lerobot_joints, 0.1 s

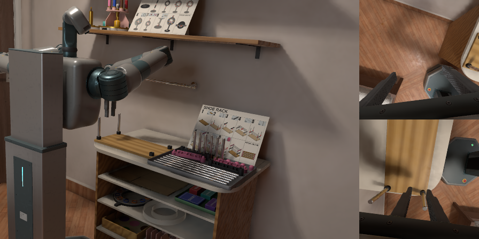R joints 108 -2 -106 101 -75 71 11, 471 130 177, 0 0 -100, -100 6 0, 40. L joints 92 84 -74 123 -80 105 -117, 419 482 260, 0 0 -100, 39 -92 0, 128. Torso joints 666. Base. Camera -956 -1132 602, 85 47 -22, 50 -86 8
{"right_j1.pos": 107.6, "right_j2.pos": -1.7, "right_j3.pos": -106.3, "right_j4.pos": 101.2, "right_j5.pos": -75.3, "right_j6.pos": 70.5, "right_j7.pos": 11.3, "right_grip.pos": 31, "left_j1.pos": 91.6, "left_j2.pos": 83.9, "left_j3.pos": -74.1, "left_j4.pos": 122.7, "left_j5.pos": -80.3, "left_j6.pos": 104.5, "left_j7.pos": -117.2, "left_grip.pos": 100, "t1.pos": 665.6, "forward.pos": 0.0, "left.pos": 0.0, "turn_left.pos": 0.0}

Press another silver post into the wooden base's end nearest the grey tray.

{"right_j1.pos": 107.5, "right_j2.pos": 7.0, "right_j3.pos": -108.0, "right_j4.pos": 105.6, "right_j5.pos": -76.6, "right_j6.pos": 70.6, "right_j7.pos": 7.0, "right_grip.pos": 31, "left_j1.pos": 91.5, "left_j2.pos": 84.0, "left_j3.pos": -74.1, "left_j4.pos": 122.7, "left_j5.pos": -80.4, "left_j6.pos": 104.5, "left_j7.pos": -117.3, "left_grip.pos": 100, "t1.pos": 665.6, "forward.pos": 0.0, "left.pos": -0.1, "turn_left.pos": 0.0}
